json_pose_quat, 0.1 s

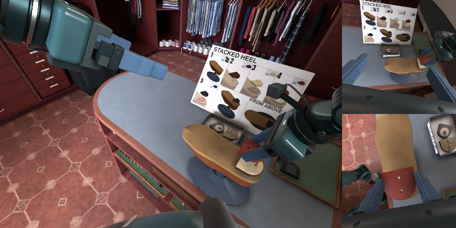R 387 -124 232, 21 39 -90, 89 -45 1, 57. L 350 128 455, 62 -56 -56, -66 -75 1, 110. Base. Camera 110 19 572, 71 16 -69, 22 -97 0
{"right": {"position": [0.387, -0.124, 0.232], "rotation": [0.116, -0.829, -0.510, -0.196], "gripper": 0.057}, "left": {"position": [0.350, 0.128, 0.455], "rotation": [0.173, 0.826, -0.310, 0.438], "gripper": 0.110}, "base": [0.000, 0.000, 0.000]}

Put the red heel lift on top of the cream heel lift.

{"right": {"position": [0.368, -0.160, 0.224], "gripper": 0.043}}
